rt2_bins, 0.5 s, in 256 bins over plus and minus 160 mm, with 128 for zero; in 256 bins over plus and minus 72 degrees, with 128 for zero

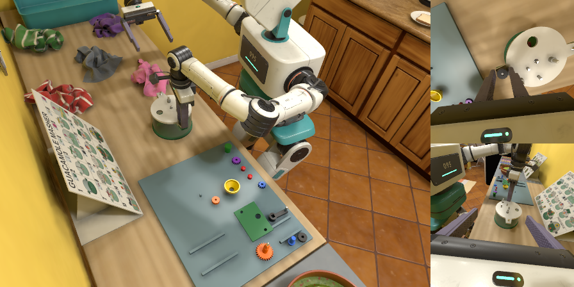R 464 -215 241, -16 89 -43, 98 17 0, 128. L 457 92 107, -1 0 -100, -3 -100 0, 35. Base. Camera 696 851 893, -29 -59 -75, -92 39 6

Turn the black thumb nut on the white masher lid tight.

0 128 128 128 128 128 128 0 128 128 128 128 128 227 185 128 128 128
